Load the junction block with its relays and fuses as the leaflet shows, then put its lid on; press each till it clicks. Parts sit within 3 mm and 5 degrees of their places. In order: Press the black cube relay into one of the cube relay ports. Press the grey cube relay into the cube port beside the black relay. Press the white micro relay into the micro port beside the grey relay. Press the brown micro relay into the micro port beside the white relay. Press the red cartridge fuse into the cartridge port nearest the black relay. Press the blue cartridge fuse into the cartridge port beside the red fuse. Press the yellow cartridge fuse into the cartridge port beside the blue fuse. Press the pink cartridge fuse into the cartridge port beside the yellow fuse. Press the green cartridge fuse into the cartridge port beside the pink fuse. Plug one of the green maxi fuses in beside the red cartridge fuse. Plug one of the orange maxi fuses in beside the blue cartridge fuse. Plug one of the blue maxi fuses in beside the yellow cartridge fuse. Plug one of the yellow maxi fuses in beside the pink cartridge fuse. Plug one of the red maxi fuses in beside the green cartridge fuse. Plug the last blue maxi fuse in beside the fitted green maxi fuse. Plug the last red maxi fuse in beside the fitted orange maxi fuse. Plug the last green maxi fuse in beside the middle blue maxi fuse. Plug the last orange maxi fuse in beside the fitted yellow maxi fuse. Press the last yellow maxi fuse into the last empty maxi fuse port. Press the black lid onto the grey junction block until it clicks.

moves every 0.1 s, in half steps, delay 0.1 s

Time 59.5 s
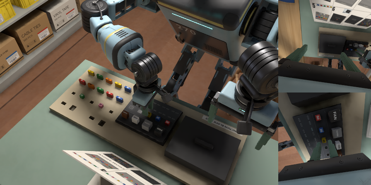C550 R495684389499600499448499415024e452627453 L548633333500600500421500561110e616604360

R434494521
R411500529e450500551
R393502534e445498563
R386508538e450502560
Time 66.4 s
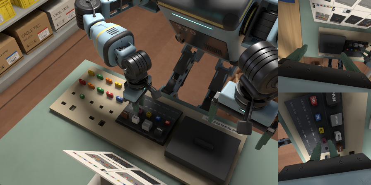C550 R487688394498600500447499415024e446629459 L548633333500600500421500561110e616604360

R433504524e465494541
R411500533
R395500540
R387502544
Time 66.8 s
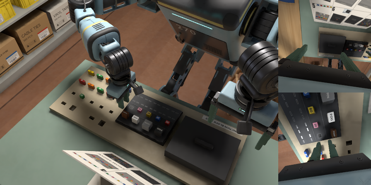C550 R469688401498600500447499415024e437629471 L548633333500600500421500561110e616604360

R389500543e461502571
R389498543e468496567
R390500540e473498564
R405500535
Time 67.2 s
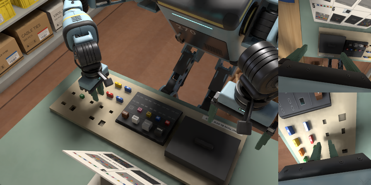C550 R444688411499600500448499415024e429629486 L548633333500600500421500561110e616604360

R426502528
R451508519
R470514511
R487516505
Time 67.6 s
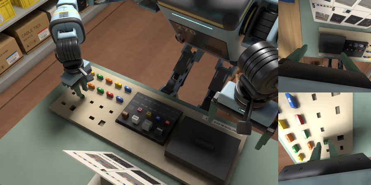C550 R433690416499600500448500415024e427631492 L548633333500600500421500561110e616604360

R496514502
R500508500
hold
hold
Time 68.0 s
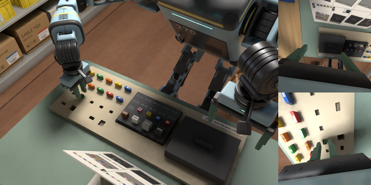C550 R432692416499600500448500415024e427631492 L548633333500600500421500561110e616604360

R500512500
R500522500500500500494
R500520500
R502514499
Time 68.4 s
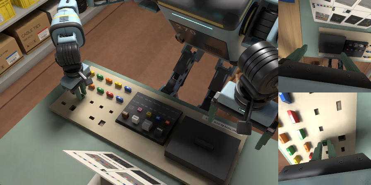C550 R432695416499600501448500415018e427633492 L548633333500600500421500561110e616604360

hold
R500502500
R500500500500500500482
hold
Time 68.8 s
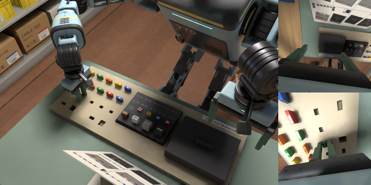C550 R432696416499600501448500415012e427634492 L548633333500600500421500561110e616604360

R500500500
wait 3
R500488500
R500476500
R500466500e501478497
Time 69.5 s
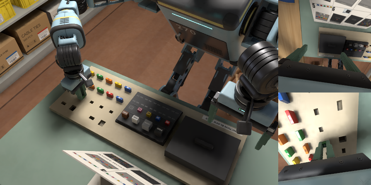C550 R432694416499600501448500415012e427633492 L548633333500600500421500561110e616604360

R502462499
R510462497
R521468493
R538482487
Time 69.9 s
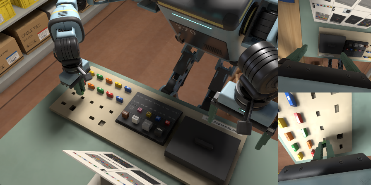C550 R433687415499600500447500415012e427629492 L548633333500600500421500561110e616604360

R558496481
R576502473
R590500468e519494451
R598500466e524492447
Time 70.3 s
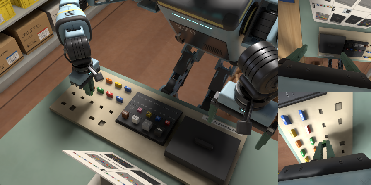C550 R445685411499600500447500415012e429628486 L548633333500600500421500561110e616604360

R599500468e528496442
R596500467e531496443
R591500467e536494440
R581500473
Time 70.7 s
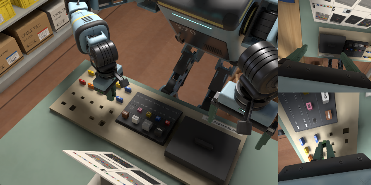C550 R469685403498600500447499415012e437627470 L548633333500600500421500561110e616604360

R563500478
R542508485
R525514491
R512518496
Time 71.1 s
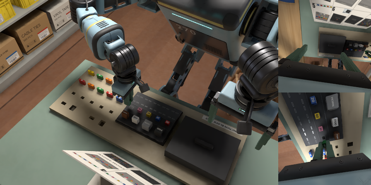C550 R481686398498600500447499415012e442627464 L548633333500600500421500561110e616604360

R504516498
R500508500
hold
hold
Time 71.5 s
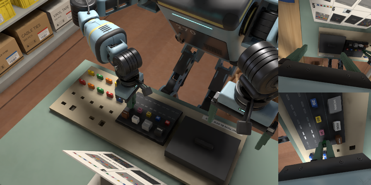C550 R482689398499600500447499415012e442629464 L548633333500600500421500561110e616604360

R498502501
R498504501
R500508500
R500512500
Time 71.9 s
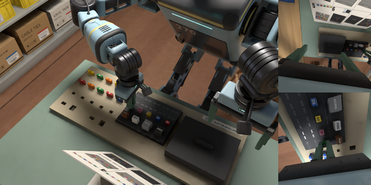C550 R482690398498600500447499415012e442629464 L548633333500600500421500561110e616604360

R500518500
R500522500
R500526500
R500530500
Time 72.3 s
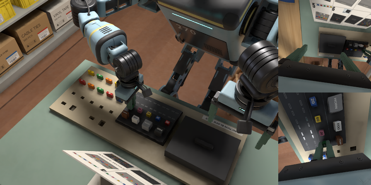C550 R482691398498600499447499415012e442630463 L548633333500600500421500561110e616604360

hold
hold
R500512500
R500504500502500499512
R500502500
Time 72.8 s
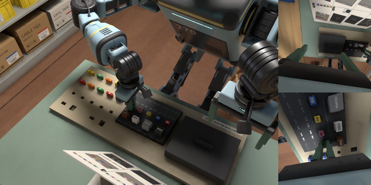C550 R482692398498600500447499415016e442631463 L548633333500600500421500561110e616604360

hold
hold
R500498500
R500482500
R498468501e499478503
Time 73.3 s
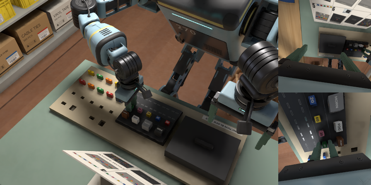C550 R482692398499600500447500415024e442630463 L548633333500600500421500561110e616604360

R492478506e494480510
R484496513498500501496
R467502524
R453504534
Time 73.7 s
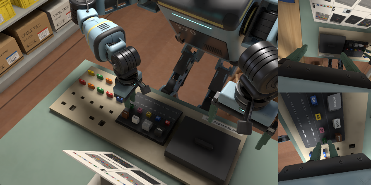C550 R479688400498600499447499415020e439628467 L548633333500600500421500561110e616604360

R437502547
R427502555502500499500
R422500557e462498577
R424500556e469494573
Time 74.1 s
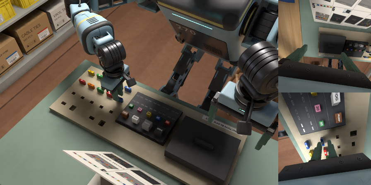C550 R465689411499600500447499415020e431629482 L548633333500600500421500561110e616604360

R433500549
R448500539
R467502527
R481504515
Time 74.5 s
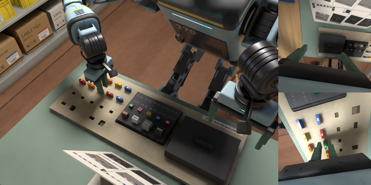C550 R452689421499600500447499415020e427629494 L548633333500600500421500561110e616604360

R492508506
R496512502
hold
hold
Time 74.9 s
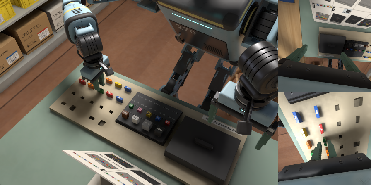C550 R450691422499600500448500415020e426630495 L548633333500600500421500561110e616604360

hold
R500514500
R500528500500500500494
R500526500
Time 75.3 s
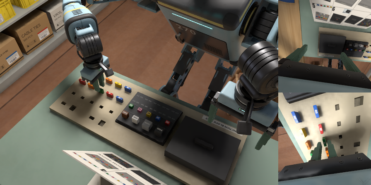C550 R450693422499600500447500415020e426631495 L548633333500600500421500561110e616604360

R502514499
R500506500
R500502500
hold
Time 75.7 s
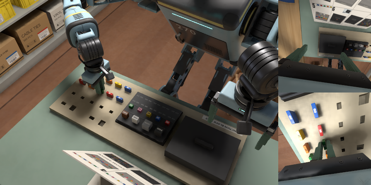C550 R450695422499600500447500415014e426632495 L548633333500600500421500561110e616604360

R500500500500500500486
hold
hold
hold
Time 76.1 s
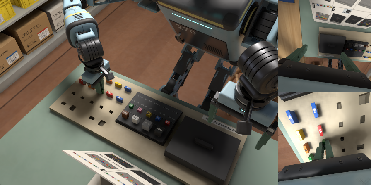C550 R450695422499600500447500415008e426632495 L548633333500600500421500561110e616604360

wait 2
R500490500
R500478500
R500466500e502476499
R502460499
